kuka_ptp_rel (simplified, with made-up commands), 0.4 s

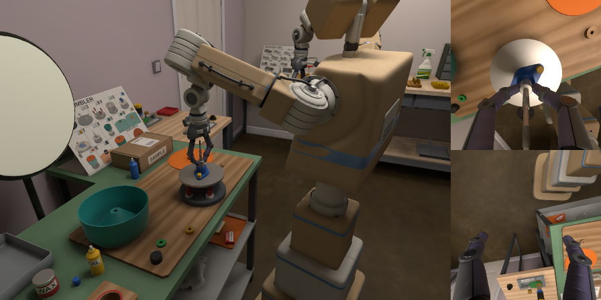R joints -23 137 37 121 -68 38 64, 317 -350 1156, 0 0 -100, 0 100 0, 126, tips 0 -74 146, 0 74 147. L joints 116 20 -127 99 -59 19 -111, 408 212 1007, 0 0 -100, -13 -99 0, 18, tips 0 18 146, 0 -17 147. Torso joints 578. Base. Camera -223 863 1495, 56 -70 -45, -79 -62 -1

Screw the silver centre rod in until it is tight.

L: PTP_REL {A1 2.25, A2 -1.26, A3 -4.01, A4 1.09, A5 4.28, A6 1.10, A7 -44.26}
L: GRIP(3.1)
